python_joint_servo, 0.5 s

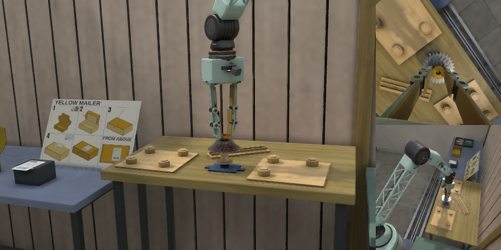R joints 35 40 105 0 35 -171, 651 -434 141, 0 0 -100, 70 71 0, 38. Torso joints 229. Base. Camera 228 912 463, 37 -90 -21, -93 -37 -4
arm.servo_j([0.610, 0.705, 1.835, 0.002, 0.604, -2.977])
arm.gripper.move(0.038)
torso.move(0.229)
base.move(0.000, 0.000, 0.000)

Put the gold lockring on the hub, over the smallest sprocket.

arm.servo_j([0.610, 0.715, 1.839, 0.001, 0.588, -2.976])
arm.gripper.move(0.028)
